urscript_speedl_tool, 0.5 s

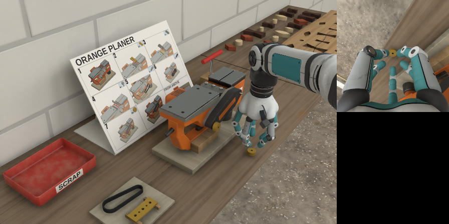R 241 636 844, -1 100 0, -53 -1 84, 38, tips 0 -27 147, 26 -8 146, 16 22 146, -16 22 147, -26 -8 146. Base. Camera 698, 0 54 84, 100 0 0

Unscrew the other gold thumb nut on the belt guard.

speedl(in_tool([0.006, -0.002, -0.004, -0.12, 0.05, 0.40]), a=5)
rq_move(193)
set_thumb([0.000, 0.000, 0.000])
set_index([0.000, 0.000, 0.000])
set_middle([0.000, 0.000, 0.000])
set_ring([0.000, 0.000, 0.000])
set_little([0.000, 0.000, 0.000])
set_base([0.000, 0.000, 0.000])
